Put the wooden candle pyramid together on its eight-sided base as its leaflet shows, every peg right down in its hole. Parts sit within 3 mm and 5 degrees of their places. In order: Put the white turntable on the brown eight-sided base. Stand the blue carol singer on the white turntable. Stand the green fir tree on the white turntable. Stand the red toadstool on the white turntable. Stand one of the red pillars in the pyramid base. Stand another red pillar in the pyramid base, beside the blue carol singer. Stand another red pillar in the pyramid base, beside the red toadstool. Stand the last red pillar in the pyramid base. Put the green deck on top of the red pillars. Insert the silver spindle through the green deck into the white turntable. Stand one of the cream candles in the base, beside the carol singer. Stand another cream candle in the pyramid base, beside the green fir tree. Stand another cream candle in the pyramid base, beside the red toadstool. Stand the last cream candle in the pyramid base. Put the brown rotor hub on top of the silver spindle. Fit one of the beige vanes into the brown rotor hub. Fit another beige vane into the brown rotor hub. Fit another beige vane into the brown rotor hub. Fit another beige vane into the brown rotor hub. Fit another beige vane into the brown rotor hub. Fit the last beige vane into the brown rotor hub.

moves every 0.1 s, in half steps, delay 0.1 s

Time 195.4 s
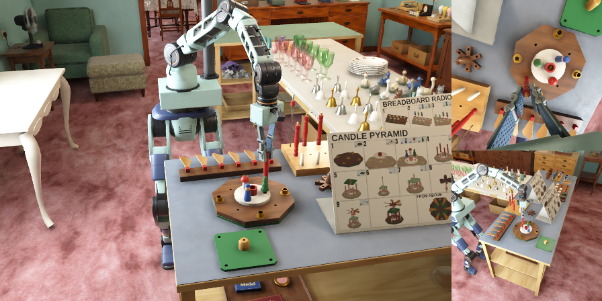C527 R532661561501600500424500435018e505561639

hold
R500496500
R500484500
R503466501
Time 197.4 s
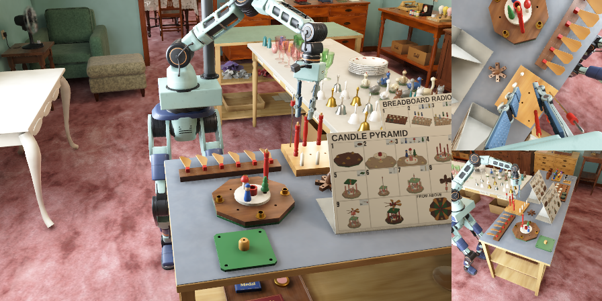C527 R572641606493599489419501558034e523556681

R549504592497542503500e523528551
R530504592498534501500e512514556
R502508584498526501500
R483512566498518501500
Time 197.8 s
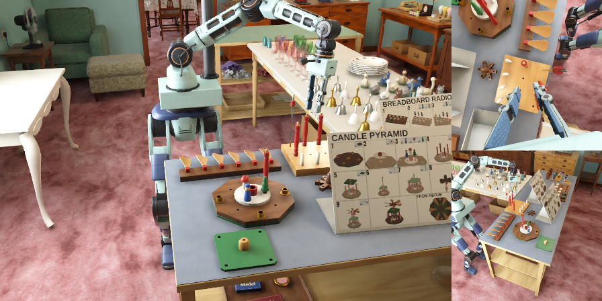C527 R583642626487599490442500581034e528562692

R484520542501510502500
R492524521501506502500
R499518507
R499508503
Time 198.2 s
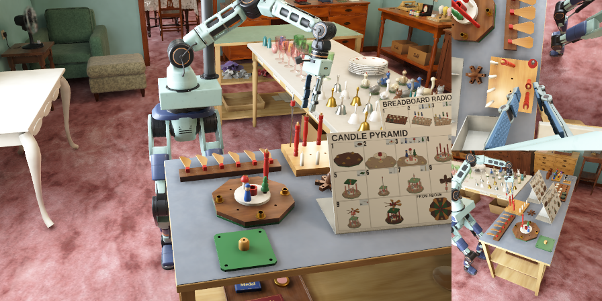C527 R580645635485598491449501586034e526560700

hold
hold
hold
hold
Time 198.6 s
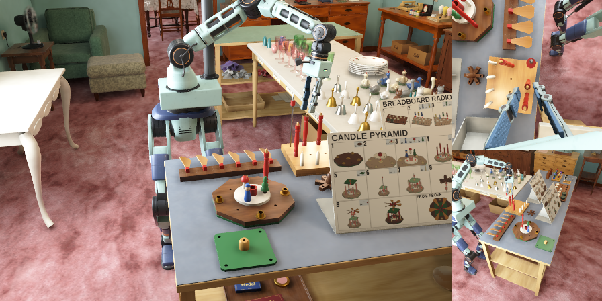C527 R580647636485598491450500587034e527561701

hold
R498514501502500499500
R497530499
R497548499
R500558500499500498500
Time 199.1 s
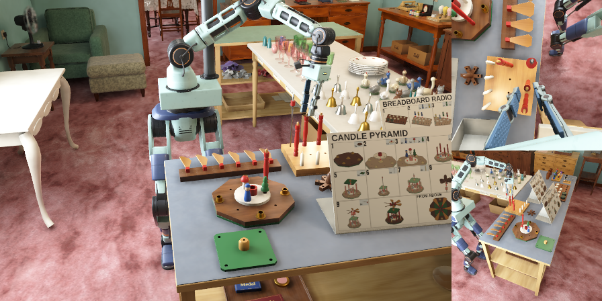C527 R579651636485599492450500587034e527561700

R500544500
R500522500
hold
hold
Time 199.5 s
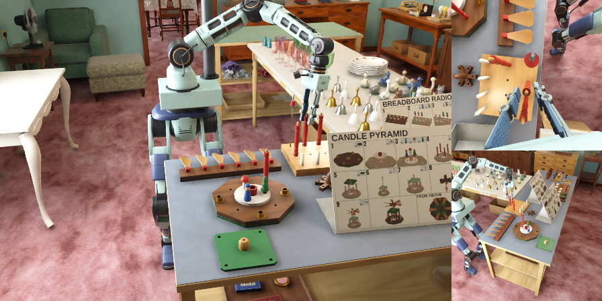C527 R579659636486599491450500587034e529564700

R500500500500500500474
hold
hold
hold
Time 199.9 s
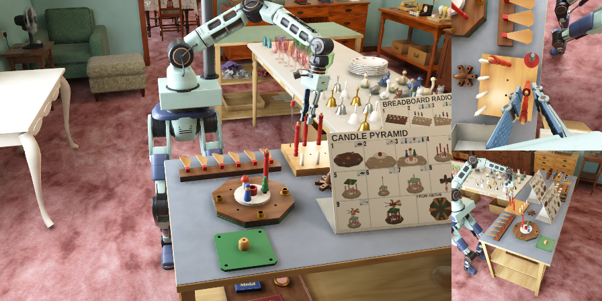C527 R579659636486599491450500587020e529564700

hold
hold
R500498500
R500494500
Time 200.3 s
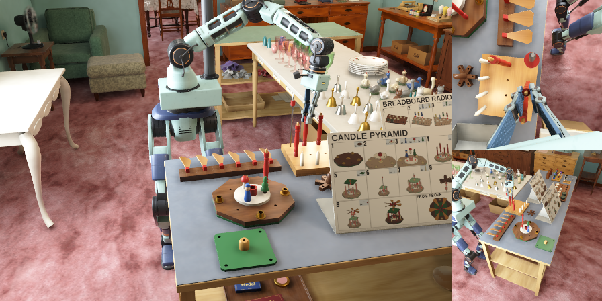C527 R579659636486599491450500587016e529564700

R500486500
R500478500
R500470500
R500462491e497492497
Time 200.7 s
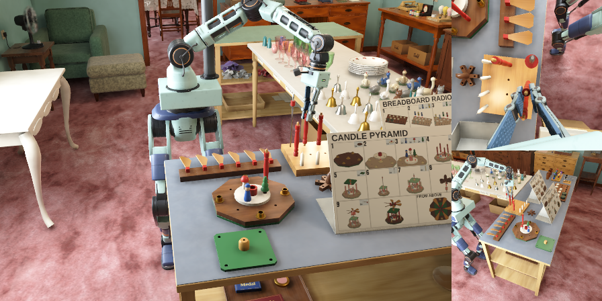C527 R579656636486599491450501587016e528563700

R502452479501498502500e497492488
R504444455501494502500e498494466
R505440432500492500500e500498445
R504444415502490499500e501504432
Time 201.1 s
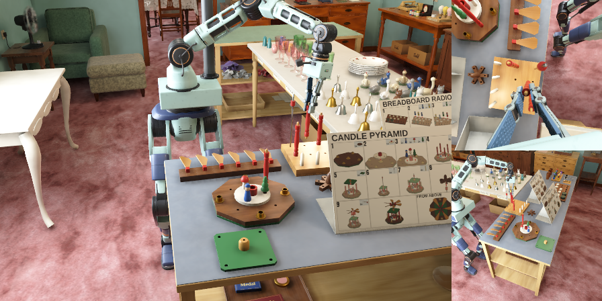C527 R580644629486599491447500585016e528561697

R504450409502488499500
R493456405500486500500
R480458404499486498500
R467460410499484498500
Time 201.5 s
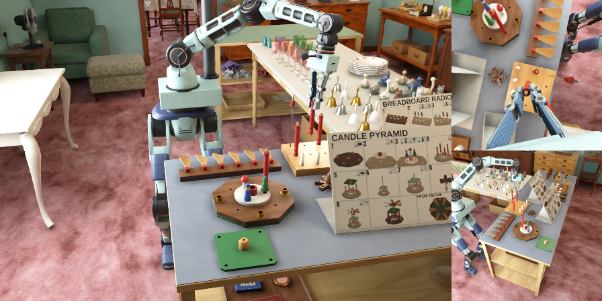C527 R579633608486599490440500580016e528563680

R453462414500482500500
R442466418500482500500
R433468422497482499500
R426468426497480499500
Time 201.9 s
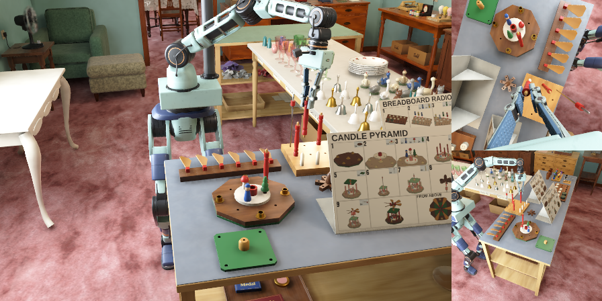C527 R568625590488599489430500571016e523561668

R424472431498478501500e473478473
R422476432500478500500e473482473
R422476432500478500500
R421480430498478501500
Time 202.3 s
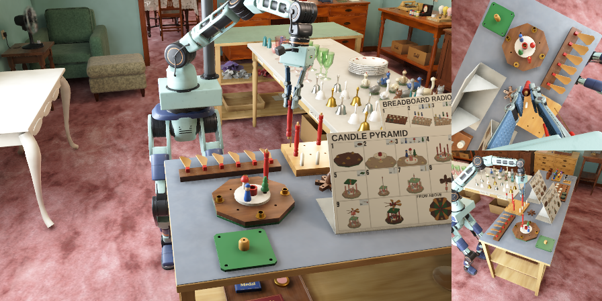C527 R551619574491599486419501558016e516555662

R422488427498476501500
R423498425500476500500
R427506423500478500500
R429520424498480501500
